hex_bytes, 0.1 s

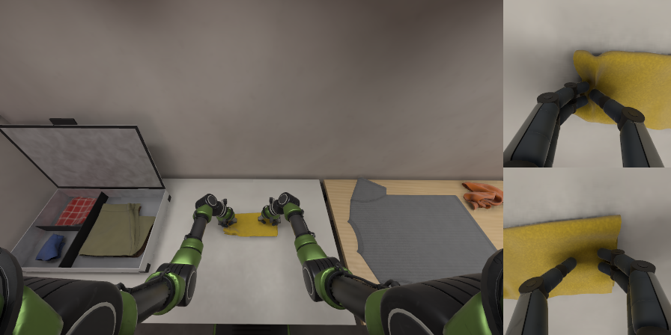R 93 981 394, 0 100 0, 100 0 0, 30, tips 0 -24 146, 12 23 147, -12 23 147. L -128 980 385, 0 100 0, 100 0 0, 0, tips 0 12 146, 12 -5 147, -12 -5 147. Base. Head 0 52. Camera 1003, 0 79 62, 100 0 0

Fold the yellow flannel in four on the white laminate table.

800800800800800800C238008008008008008008008008008088007DC8007B3800FFF800800800800800800800800800800800800800800
